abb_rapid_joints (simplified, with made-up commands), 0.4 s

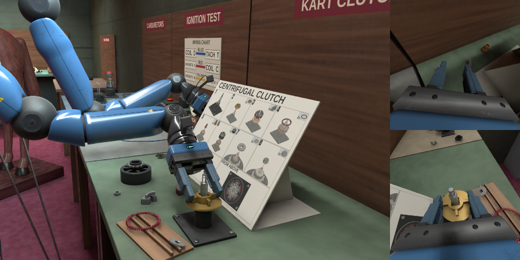R joints -37 37 56 -57 -88 -95, 660 -17 923, 55 -63 -54, -75 -66 1, 56. L joints 42 15 99 35 -68 141, 592 511 966, 84 3 -54, 4 -100 0, 39. Torso joints 668. Base. Camera 830 -658 1234, -28 93 -25, 96 29 2
T_ROB_R: MoveAbsJ [-36.6,37.3,55.6,-56.9,-87.7,-95.2], v10, fine, tool0;
T_ROB_R: g_MoveTo 56.1;
T_ROB_L: MoveAbsJ [41.6,15.0,99.1,35.2,-68.5,141.4], v10, fine, tool0;
T_ROB_L: g_MoveTo 38.9;
Set_torso [668.4];
Set_base [0.0,0.0,0.0];

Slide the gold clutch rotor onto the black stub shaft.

T_ROB_R: MoveAbsJ [-36.6,37.2,54.3,-56.9,-86.9,-94.1], v20, fine, tool0;
T_ROB_R: g_MoveTo 50.2;
T_ROB_L: MoveAbsJ [41.6,15.0,99.2,35.2,-68.5,141.4], v10, fine, tool0;
Set_base [0.0,-0.1,0.0];
